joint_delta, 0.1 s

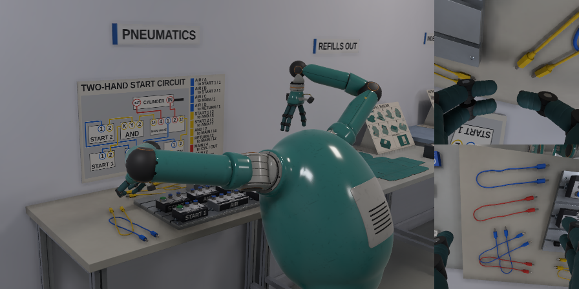R joints 66 128 -12 115 133 -102 -58, 320 -376 1109, 0 0 -100, 0 100 0, 126, tips 0 -75 146, 12 74 147, -12 74 147. L joints 93 93 -68 120 -115 56 157, 582 304 915, 62 -6 -78, -5 99 -11, 21, tips 0 20 129, 12 -18 130, -12 -18 130. Torso joints 392. Base. Camera -709 1297 1489, 64 -73 -24, -75 -66 2

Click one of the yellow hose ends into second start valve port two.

R499500501500500500500500 L468510500483478459545499t500500500i500500500m500500500
